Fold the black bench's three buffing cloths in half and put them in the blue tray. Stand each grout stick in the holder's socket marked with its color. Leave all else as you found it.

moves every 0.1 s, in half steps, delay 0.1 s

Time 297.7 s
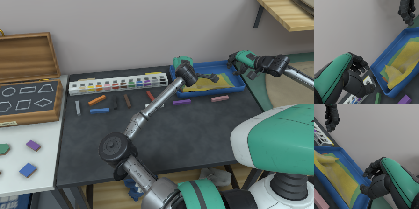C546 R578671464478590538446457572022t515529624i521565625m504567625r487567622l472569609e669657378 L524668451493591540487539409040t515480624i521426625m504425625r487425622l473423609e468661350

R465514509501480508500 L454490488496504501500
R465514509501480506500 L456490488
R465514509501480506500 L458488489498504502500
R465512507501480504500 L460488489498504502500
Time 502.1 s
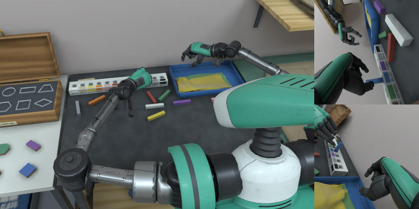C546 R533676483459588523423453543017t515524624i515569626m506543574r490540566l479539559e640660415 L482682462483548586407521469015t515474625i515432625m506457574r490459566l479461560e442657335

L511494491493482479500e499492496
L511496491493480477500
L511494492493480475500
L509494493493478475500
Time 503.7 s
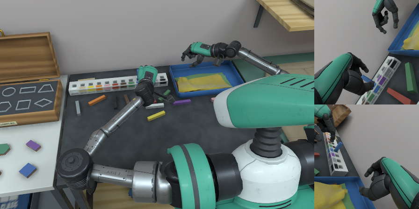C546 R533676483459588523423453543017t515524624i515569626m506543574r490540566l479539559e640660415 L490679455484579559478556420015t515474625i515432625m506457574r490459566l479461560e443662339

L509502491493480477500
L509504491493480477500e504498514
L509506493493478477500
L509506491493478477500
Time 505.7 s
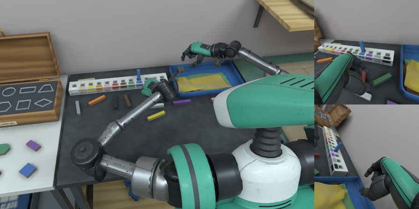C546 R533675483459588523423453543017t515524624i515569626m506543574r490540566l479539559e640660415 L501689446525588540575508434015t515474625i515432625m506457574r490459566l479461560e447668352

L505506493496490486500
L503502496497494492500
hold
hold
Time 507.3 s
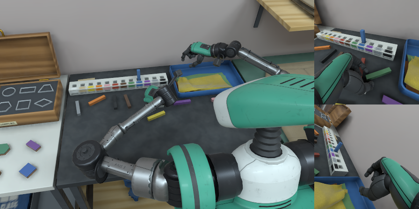C546 R533676483459588523423453543017t515524624i515569626m506543574r490540566l479539559e640660415 L503697445530587540580500440015t515474625i515432625m506457574r490459566l479461560e448671352

hold
hold
Lt500497500i500503500
Lt500494500i500505500
Li500505500
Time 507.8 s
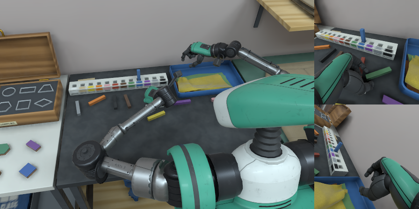C546 R533676483459588523423453543017t515524624i515569626m506543574r490540566l479539559e640660415 L503698445530587540580500440014t515473625i515433626m506457574r490459566l479461560e448672351

Lt499495500i500506500
Lt499495500i500506500
Lt500495500i501506500
Li500501500
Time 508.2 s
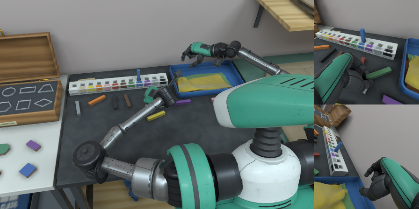C546 R533676483459588523423453543017t515524624i515569626m506543574r490540566l479539559e640660415 L503698445530587540580500440003t515466625i515440626m506457574r490459566l479461560e448672351

Lt501495498i501506498r500500499l500500499
Lt501492497i501509497m500500497r500500497l500500497
hold
Lt500491498i501509498m500500497r500500497l501500497
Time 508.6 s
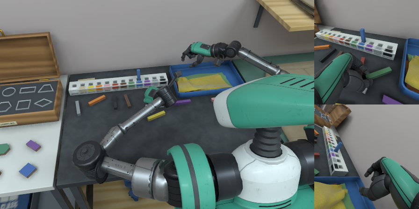C546 R533676483459588523423453543017t515524624i515569626m506543574r490540566l479539559e640660415 L503698445530587540580500440002t515465624i516441626m506457572r490460564l479461557e448672351

Lm500500497r500500497
Lm500500497r500500497l500500498
hold
Lm500500497r500500497l500500498
hold
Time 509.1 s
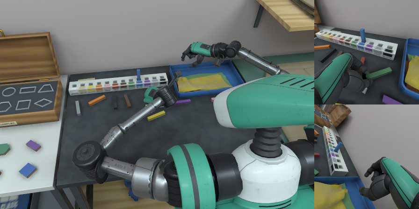C546 R533676483459588523423453543017t515524624i515569626m506543574r490540566l479539559e640660415 L503697445530587540580500440002t515466625i516441626m506456568r490460560l479461554e448672351

hold
Lm500499498r500499499l500499499
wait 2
L500494498t501491497r499499499l500499499
L500488498
L500482500
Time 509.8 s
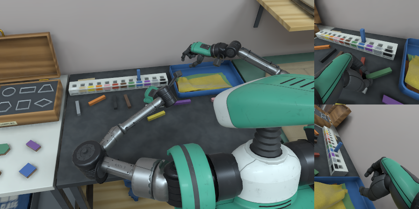C546 R533676483459588523423453543017t515524624i515569626m506543574r490540566l479539559e640660415 L502697445530587540580500440002t515465625i516441626m506455565r490458558l478459552e448671352

L502478500
L500478500
L500478500500502500500
L498480500501506506500
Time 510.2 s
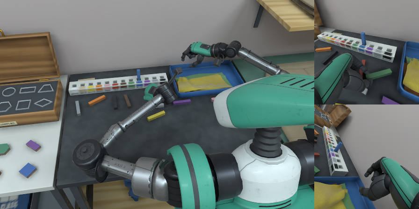C546 R533676483459588523423453543017t515524624i515569626m506543574r490540566l479539559e640660415 L503693445530587540580500440002t515465625i516441626m506455565r490458557l478459552e448670352

L494480503503510510500
L493480505504514514500
L493478505504516516500
L490478503504516518500e493482491
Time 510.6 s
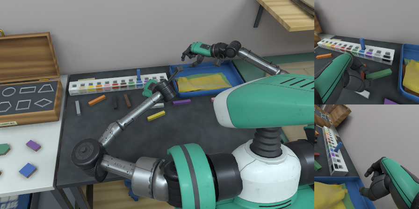C546 R533676483459588523423453543017t515524624i515569626m506543574r490540566l479539559e640660415 L501688446526588539574508433002t515465625i516441626m506455565r490458557l478459552e448668352

L490478503507516519500
L491478505507518519500
L489480508507520521500
L487478508507522523500
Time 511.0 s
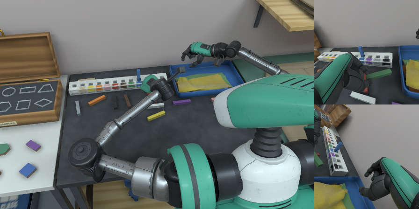C546 R533675483459588523423453543017t515524624i515569626m506543574r490540566l479539559e640660415 L499684447520590540564519426002t515465625i516441626m506455565r490458557l478459552e447666350

L489480506507522523500
L489480506507522523500
L487480506505522524500
L485480506505522524500
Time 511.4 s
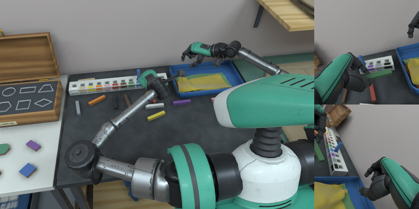C546 R533676483459588523423453543017t515524624i515569626m506543574r490540566l479539559e640660415 L496680449510590541546533418002t515465625i516441626m506455565r490458557l478459552e445664347

L487480506507524525500
L487480508507524525500
L487482508507524525500
L487484506507524525500
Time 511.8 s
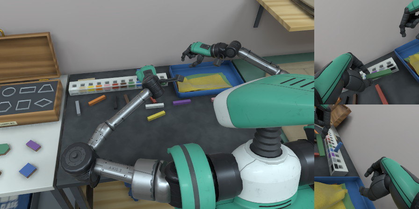C546 R533676483459588523423453543017t515524624i515569626m506543574r490540566l479539559e640660415 L493676450501590544524543413002t515465625i516441626m506455565r490458557l478459552e444662343

L485484506507524523500
L487484506507524523500
L487486506507522523500
L487488506507522523500
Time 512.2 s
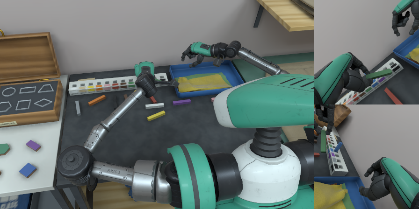C546 R533676483459588523423453543017t515524624i515569626m506543574r490540566l479539559e640660415 L489673452493587549499549413002t515465625i516441626m506455565r490458557l478459552e443660339

L487490506507522523500
L487492506507522523500t502492498i502509497r500499500
L487496506507522521500
L483498506507520521500
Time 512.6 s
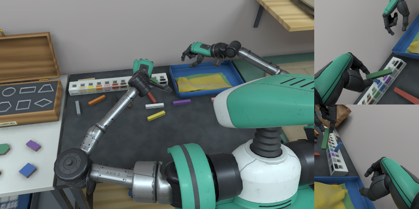C546 R533676483459588523423453543017t515524624i515569626m506543574r490540566l479539559e640660415 L486670454486581556473551419002t515466625i516441626m506455565r490458557l478459552e442659335

L483500506507520523500
L483500506505522524500
L483500506505522524500
L483498506505522522500
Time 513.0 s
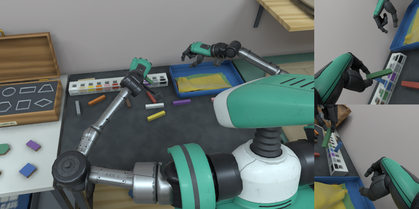C546 R533676483459588523423453543017t515524624i515569626m506543574r490540566l479539559e640660415 L482670456482577561454549426002t515466625i516441626m506455565r490457557l478459552e441658334

L482500504505522522500
L482498504507522523500
L483498506507522523500
L481500507505522524500
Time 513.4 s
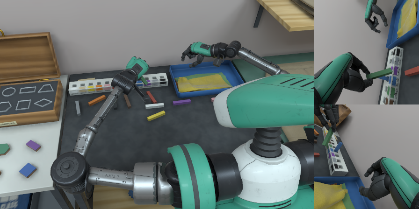C546 R533676483459588523423453543017t515524624i515569626m506543574r490540566l479539559e640660415 L478670457480571568435542437002t515466625i516441626m506455565r490457557l478459552e441657332

L483500508505522524500
L485500508507522523500
L485500506507522523500
L485498508507520521500
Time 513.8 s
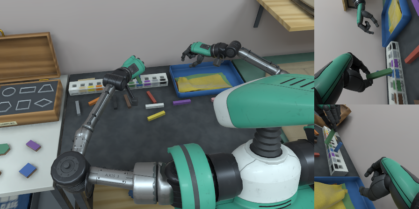C546 R533676483459588523423453543017t515524624i515569626m506543574r490540566l479539559e640660415 L474670459480564574419532451002t515466625i516442626m506455565r490457557l478459552e441658333

L485498510505520522500
L487500510505520522500e502498514
L489500509505520520500
L492502515504516518500
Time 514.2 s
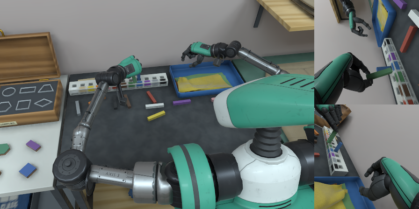C546 R533676483459588523423453543017t515524624i515569626m506543574r490540566l479539559e640660415 L471670461482558580408519465002t516466625i516442626m506455565r490457557l478459552e442658335

L495506521504514518500
L493506523504514518500
L495508523504514516500
L497508521504512512500
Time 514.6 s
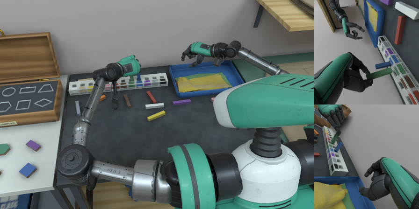C546 R533676483459588523423453543017t515524624i515569626m506543574r490540566l479539559e640660415 L470671466485552584403506479003t516466625i516442626m506455565r490457557l478459552e443660342

L496506517503510510500
L497504508
hold
hold
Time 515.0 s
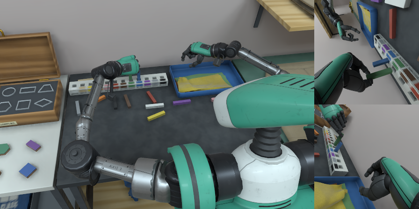C546 R533676483459588523423453543017t515524624i515569626m506543574r490540566l479539559e640660415 L469672469487550586401501485003t516466625i516442626m506455565r490457557l478459552e444661345

hold
L500500500
L498502502500502500500
L498504502
L500504502500502498500
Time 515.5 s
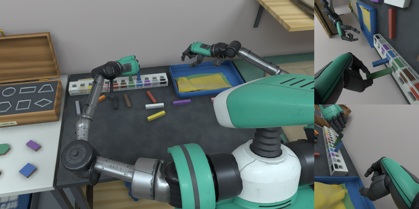C546 R533676483459588523423453543017t515524624i515569626m506543574r490540566l479539559e640660415 L469673470488550586401501485003t516466625i516442626m506455565r490457557l478459552e444661345

L500504500500504498500
L500504500
hold
hold
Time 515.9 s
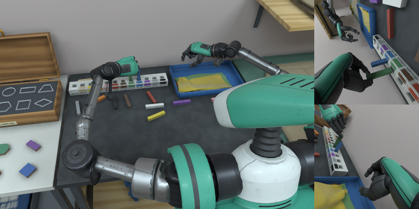C546 R533676483459588523423453543017t515524624i515569626m506543574r490540566l479539559e640660415 L469674470490551586401502487003t516466625i516442626m506455565r490457557l478459552e444662346

hold
L500500500
hold
L502502500
L502504500
L500506500
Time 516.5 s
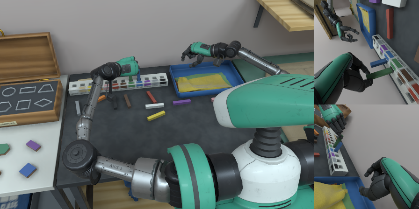C546 R533676483459588523423453543017t515524624i515569626m506543574r490540566l479539559e640660415 L469675470490551586401502487003t516466625i516442626m506455565r490457557l478459552e445662346

L500506498
L500508498
L500508500
L500508500
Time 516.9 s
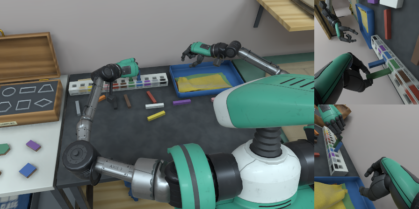C546 R533676483459588523423453543017t515524624i515569626m506543574r490540566l479539559e640660415 L469676470490551586401502487003t516466625i516442626m506455565r490457557l478459552e444662346

L502508500
L500506498
L500504498
L500502498
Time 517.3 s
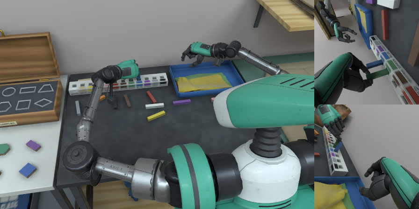C546 R533676483459588523423453543017t515524624i515569626m506543574r490540566l479539559e640660415 L469678470490551586401502487003t516466625i516442626m506455565r490457557l478459552e444663346

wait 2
L500498500
Lt501494498i500506498
Lt500498499i500502499
Lt500501500i500499500
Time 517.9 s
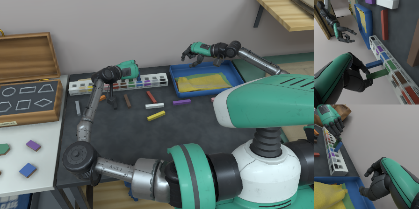C546 R533676483459588523423453543017t515524624i515569626m506543574r490540566l479539559e640660415 L469678470490551586401502487003t516466625i516441626m506455565r490457557l478459552e444663345

Lt500501500
Lt500502500i500498500
Lt500502500i500498500
Lt500505500i499494500m500500501r500501501l500501501
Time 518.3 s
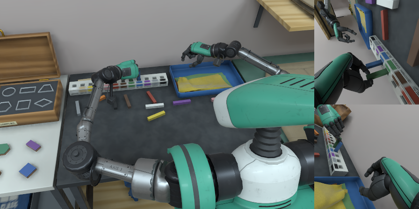C546 R533676483459588523423453543017t515524624i515569626m506543574r490540566l479539559e640660415 L469678470490551586401502487006t515468625i516439626m506455565r490457557l478459552e444663345

Lt500505500i499494500m500500502r500500503l501502503
Lt500503500m500503505r500500504l501502503
Lm500502505r500500504l501501505
Lm500500503r500500503
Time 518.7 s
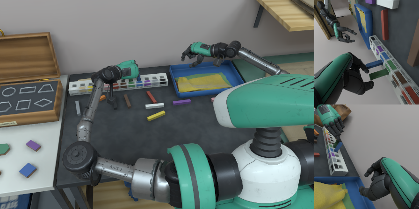C546 R533676483459588523423453543017t515524624i515569626m506543574r490540566l479539559e640660415 L469678470490551586401502487013t515473625i515434626m506456567r490458560l479461554e444663345

Lm500500502
Li500501499m500500502r500500502l500500502
Lm500500502
Lm500500502r500501501
Lm500499502r500501501
hold
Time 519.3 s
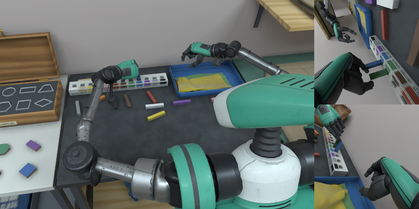C546 R533676483459588523423453543017t515524624i515569626m506543574r490540566l479539559e640660415 L469678470490551586401502487013t515473625i515434625m507457574r490460566l479461559e444663345

Lr500501501
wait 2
L501496494t500501499i500499500
L502492488
L502488482t500501500
L501488480
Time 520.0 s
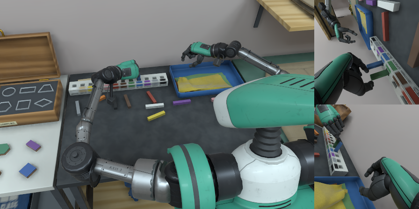C546 R533676483459588523423453543017t515524624i515569626m506543574r490540566l479539559e640660415 L469677468490551586401502487014t515474624i516433625m507457574r490460566l479461559e444663344

L501488480
L503488479500500498500
L510490483497496494500
L514492484493492491500
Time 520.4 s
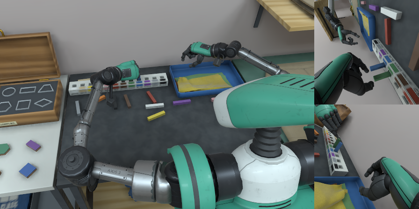C546 R533676483459588523423453543017t515524624i515569626m506543574r490540566l479539559e640660415 L470675464490551585401504486014t515474625i516433625m507456574r490460566l479461559e443661339

L518492486490488487500
L521490487488486483500
L523490489487486481500
L525492489486484482500
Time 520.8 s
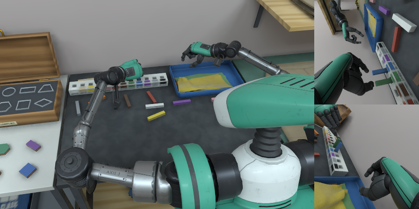C546 R533676483459588523423453543017t515524624i515569626m506543574r490540566l479539559e640660415 L474673461488559580404512477014t515474625i516433625m507456574r490460566l479461559e442660338

L525492489486482482500
L525492489485482480500
L527492488483482478500
L529492488483480478500e500486502
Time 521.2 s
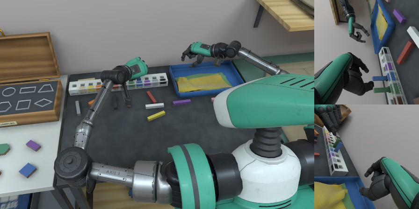C546 R533676483459588523423453543017t515524624i515569626m506543574r490540566l479539559e640660415 L479672458487569571410522462014t515474625i516433625m507456574r490460566l479461559e442658337

L529490490483478476500
L527490488483480476500
L527494488483480476500
L527494490483480476500
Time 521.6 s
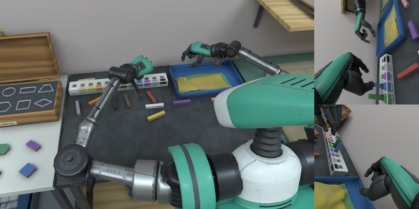C546 R533676483459588523423453543017t515524624i515569626m506543574r490540566l479539559e640660415 L485671456490580560422531445014t515474625i516433625m507456574r490460566l479461559e442656338

L529494490483480478500
L527494490483480478500
L525494489483480478500
L525496489483480478500
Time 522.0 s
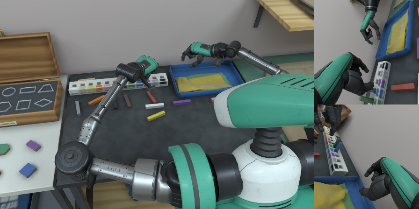C546 R533676483459588523423453543017t515524624i515569626m506543574r490540566l479539559e640660415 L492670453497589546440535428014t515474625i516433625m507456574r490460566l479461559e443655341

L525502489483482480500
L525508489485482480500
L525514489485480478500
L526516486483480478500
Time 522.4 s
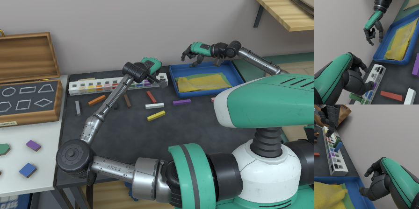C546 R533676483459588523423453543017t515524624i515569626m506543574r490540566l479539559e640660415 L497672451505593537454535418014t515474625i516433625m507456574r490460566l479461559e443655342

L526518486483480478500
L527520488483480476500
L526522486481480476500
L526524486481480478500
